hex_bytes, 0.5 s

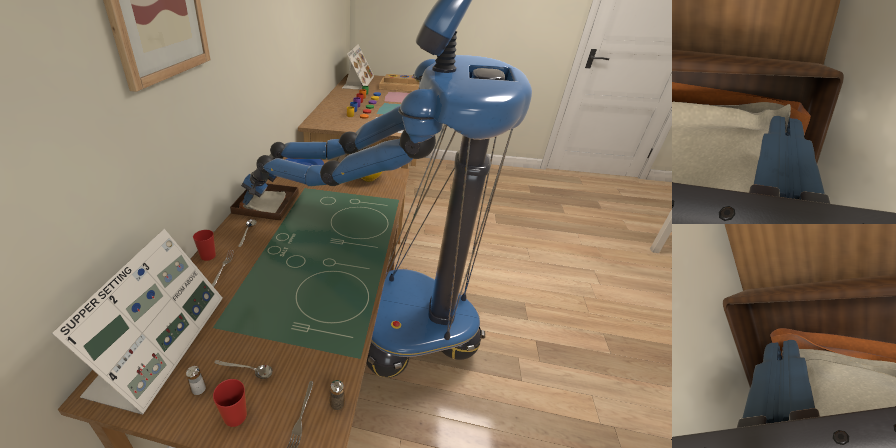R -368 912 1672, -49 86 13, 84 50 -22, 3. L -406 911 1530, -49 86 13, -84 -50 22, 2. Base. Camera 1719, 0 56 83, 100 1 0

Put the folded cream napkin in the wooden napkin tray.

8097D484F7FC8177EFF287FB82785181E7FE7FCFFF800800800
